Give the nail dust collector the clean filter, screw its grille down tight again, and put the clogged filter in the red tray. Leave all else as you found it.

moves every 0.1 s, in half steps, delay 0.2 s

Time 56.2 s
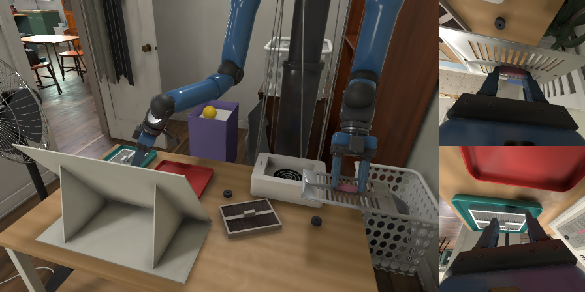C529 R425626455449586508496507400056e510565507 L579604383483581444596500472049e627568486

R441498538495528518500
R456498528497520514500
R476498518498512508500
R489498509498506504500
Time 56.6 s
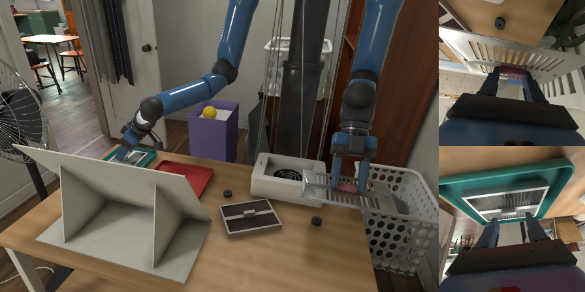C529 R413626463442580517474501403056e505563505 L579604383483581444596500472049e627568486

hold
hold
hold
R500504500
R500508500
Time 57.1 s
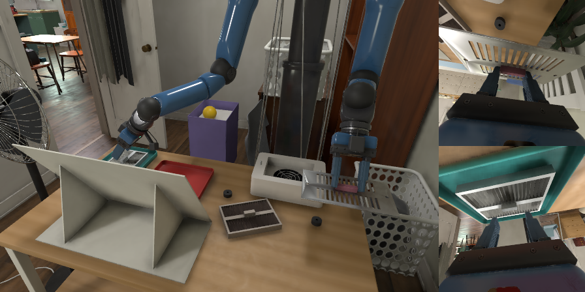C529 R411626464441579518471500404056e505563505 L579604383483581444596500472049e627568486

R500514500
R503516501
R503516501
R500514500
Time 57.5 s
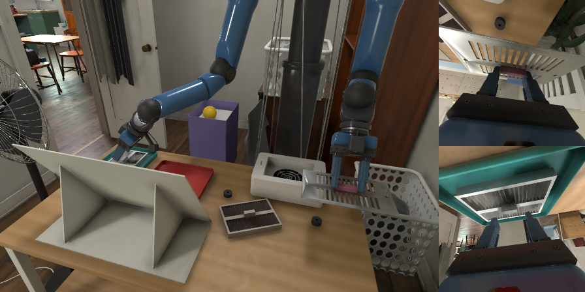C529 R411629464441579518471500404056e504563504 L579604383483581444596500472049e627568486

R500510500
R500506500
hold
hold
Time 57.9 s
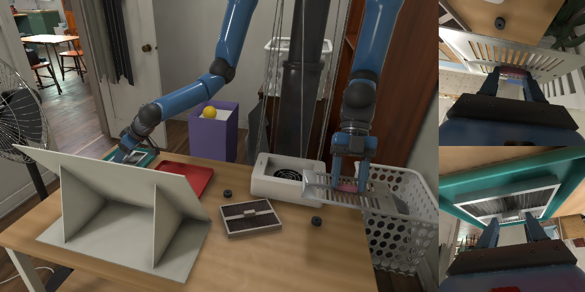C529 R411632464441579518471500404056e504563504 L579604383483581444596500472049e627568486

hold
R501500502501500502460
R500500500501500502460
R500500500500500500460
R500500500500500500460
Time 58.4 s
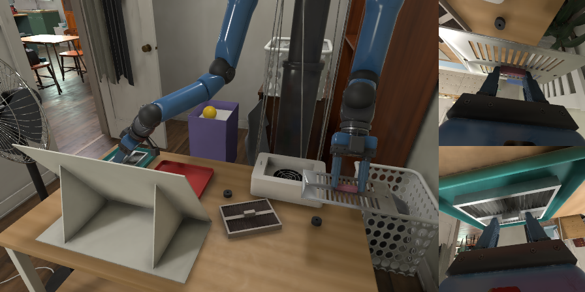C529 R411632464441578518471500404056e504563504 L579604383483581444596500472049e627568486

R501500502500500500462
hold
R499496503
R500486500
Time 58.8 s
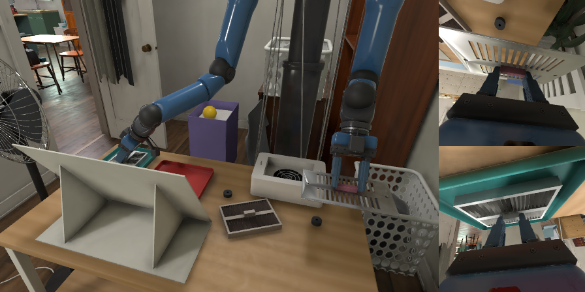C529 R411632464441578518471500404031e504563504 L579604383483581443596500472049e627568486

R500472500
R502458499
R515452498501496497500
R535456492501490494500
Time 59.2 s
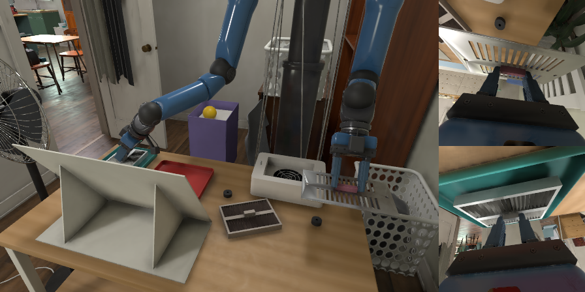C529 R411628464441579518471500404031e505563505 L579604383483581444596500472049e627568486

R558466487504484491500
R581476482504478488500
R595484477504474488500
R603488475503470486500
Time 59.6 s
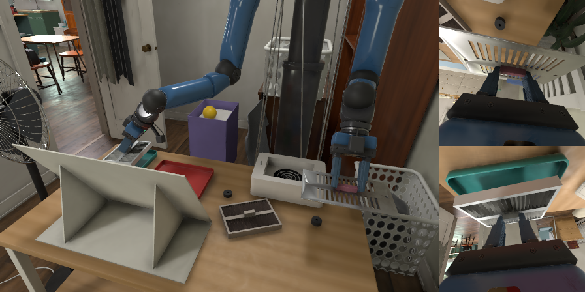C529 R421619461444581513481503402031e513566510 L579604383483581443596500472049e627568486

R603488475503468486500
R603488475502470489500
R604488474502470489500
R604488474500468488500
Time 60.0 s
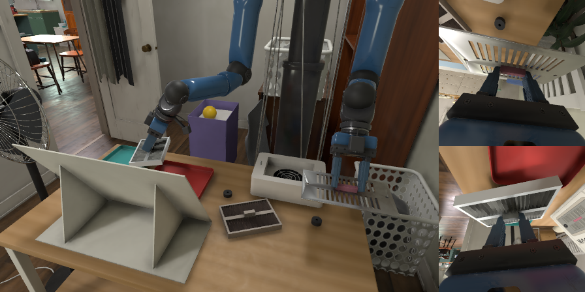C529 R444616456449586503504506400031e523568519 L579604383483581443596500472049e627568486

R603488475501468490500
R604488474499468491500
R604488474499466491500
R604488474498466494500
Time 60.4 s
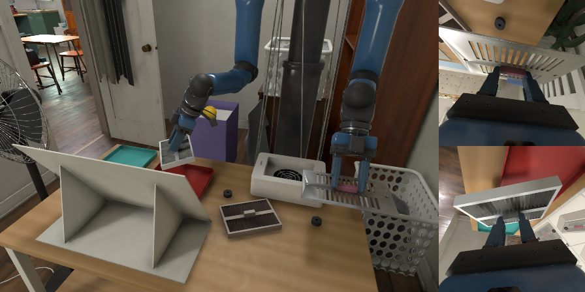C529 R467613450456590493528506404031e528568527 L579604383483581443596500472049e627568486

R604488474498466494500
R604488474498468494500
R604486474497468495500
R604486474495466496500
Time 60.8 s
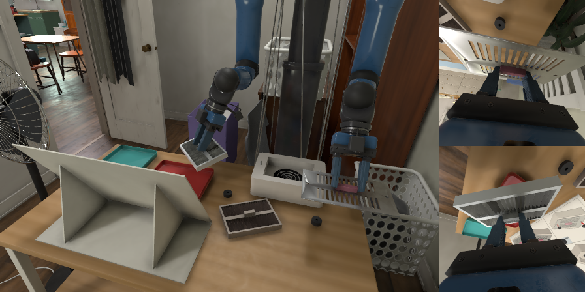C529 R490610445464591482552503414031e529567534 L579604383483581443596500472049e627568486

R607488474495466496500
R606486473493466497500
R604486474494466499500
R604490474494468499500
